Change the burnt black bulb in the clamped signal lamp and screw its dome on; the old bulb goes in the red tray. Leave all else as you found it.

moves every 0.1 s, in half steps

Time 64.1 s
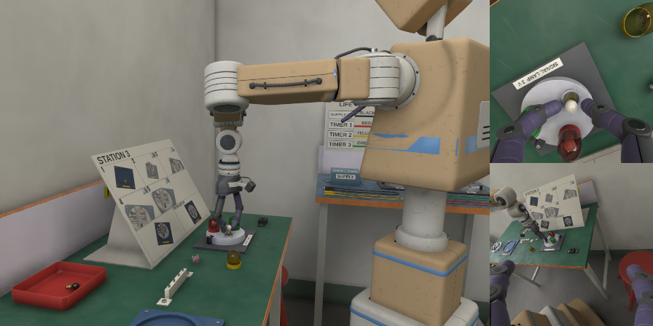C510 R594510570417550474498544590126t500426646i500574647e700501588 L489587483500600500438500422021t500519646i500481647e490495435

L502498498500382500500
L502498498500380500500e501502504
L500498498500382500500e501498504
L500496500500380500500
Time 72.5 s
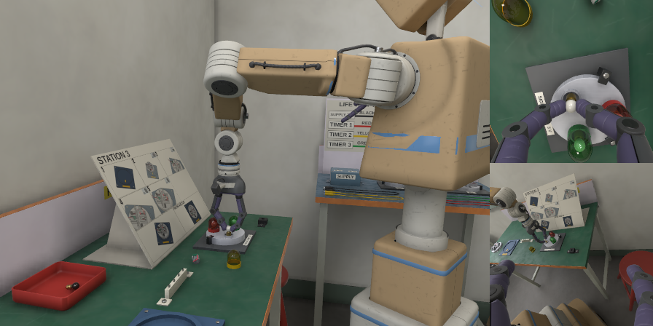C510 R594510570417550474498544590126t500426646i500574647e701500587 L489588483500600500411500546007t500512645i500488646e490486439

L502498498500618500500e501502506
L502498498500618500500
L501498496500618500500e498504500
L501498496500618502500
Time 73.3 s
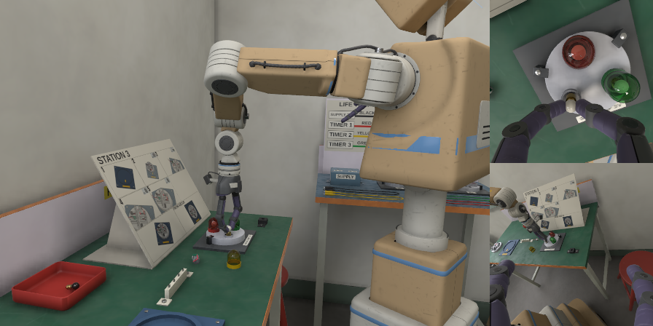C510 R594510570417550474498544590126t500426646i500574647e701501587 L489588483500600500564500577007t500512645i500488646e490485440

L502498498500568500500t500494498i500509497
L501498496500516500500t500501500i500499500
L500498498500458500500t500503500i500497500
L500498498502414500500t500504500i500496500
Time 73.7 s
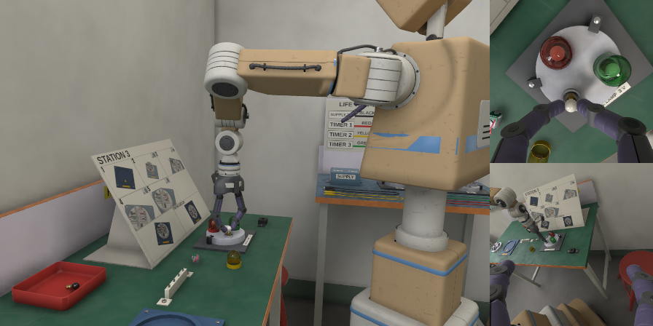C510 R594510570417550474498544590126t500426646i500574647e701500587 L489588483500600500581500559011t500514646i500486647e490487439

L500498498502392500500
L502498498500388500500t500502500
L502498498500388500500t500502500i500498500
L500498500500392500500t500502500
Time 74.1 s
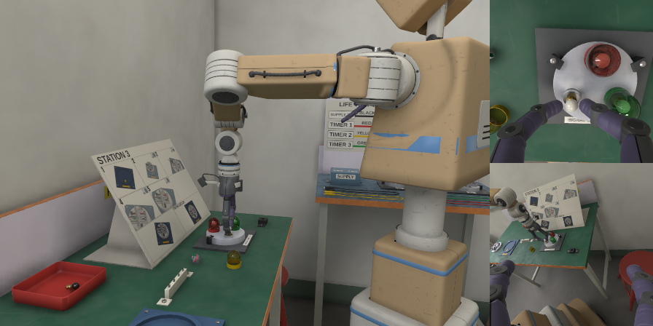C510 R594510570417550474498544590126t500426646i500574647e701500587 L489588483500600500505500600018t500517646i500482647e490491436

L500498498500388500500
L502498498500390500500e500510500
L502498498500388500500
L502496498500388500500
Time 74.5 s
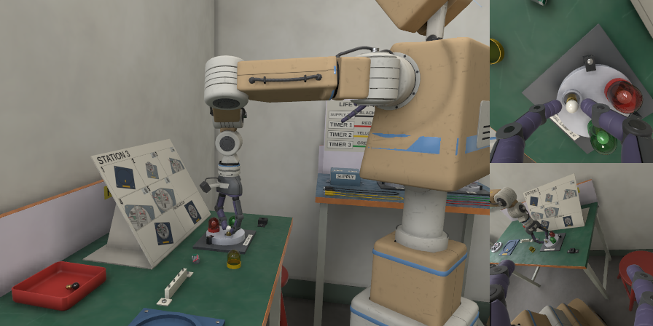C510 R594510570417550474498544590126t500426646i500574647e700501587 L489588483500600500437500578021t500519646i500481647e490494435

L502496498500388500500t500501500
L502498500500388500500
L502500500500388500500e501508506
L500498498500388500500e499498510
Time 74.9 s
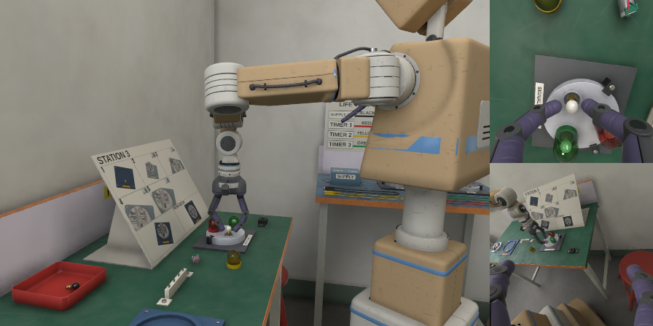C510 R594510570417550474498544590126t500426646i500574647e700501587 L489588483500600500400500494022t500520646i500481647e490496435

L500496498500392500500
L502496498500388500500e501504504
L502498498500388500500e501500506
L502498498500388500500e501496506
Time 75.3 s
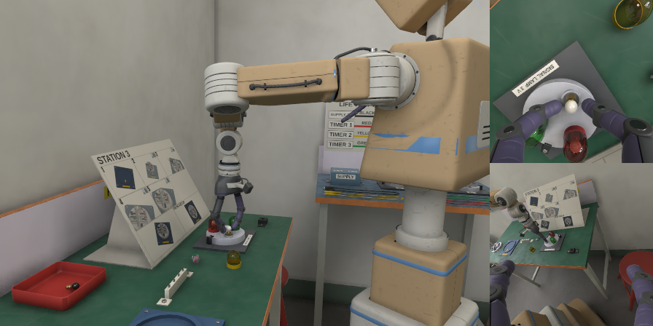C510 R594510570417550474498544590126t500426646i500574647e700501587 L489588483500600500436500423022t500520646i500481647e490496435

L502498498500388500500
L502498498502392500500e500502500
L500498498502390500500e500496500
L500496500500398500500t500496500i500505500
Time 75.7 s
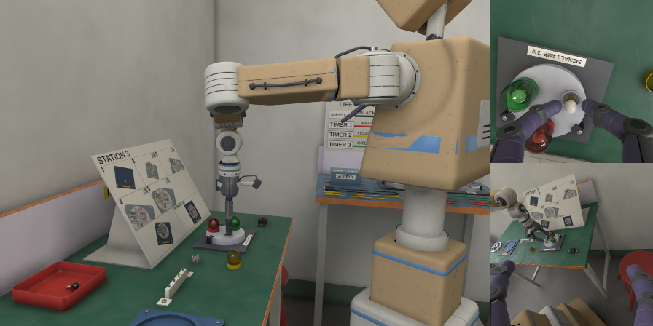C510 R594510570417550474498544590126t500426646i500574647e701500587 L489588483500600500514500401022t500520646i500481647e490496435

L502498498500436500500
L502498498500476500500t500496500i500505500
Lt500496500i500505500
Lt500496501i500501500
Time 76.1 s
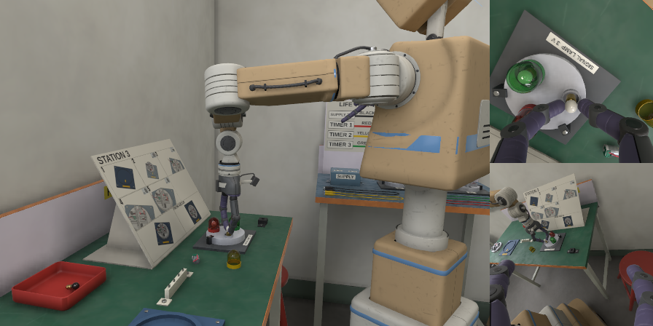C510 R594510570417550474498544590126t500426646i500574647e701500587 L489588483500600500542500409013t500515646i500486647e490497435

Lt500496501
Lt500496498i500509496
L502498498500508500500t500488494i500523490
L500498498500544500500t500481489i500533482
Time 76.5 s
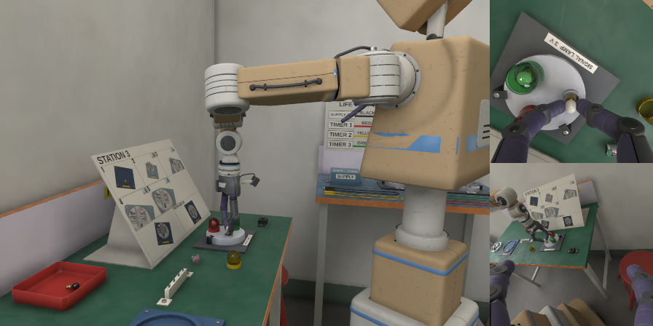C510 R594510570417550474498544590126t500426646i500574647e701500587 L489588483500600500536500407008t500512646i500487646e490497435

L500498498500584500500t500479488i500534480
L502498498500604500500i500534480e499486508
L502498498500606500500t500479489
L502498498500606500500
